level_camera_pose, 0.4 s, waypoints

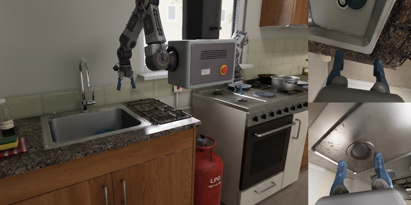R 629 383 1560, 25 97 4, -17 0 99, 66. L -154 238 1123, 0 100 0, 87 0 49, 72. Base. Camera 616, -1 28 96, 100 2 0
R657596640525597504483500599066 L462559531500600500587500549072 B500500500

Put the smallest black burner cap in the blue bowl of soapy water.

R661609640
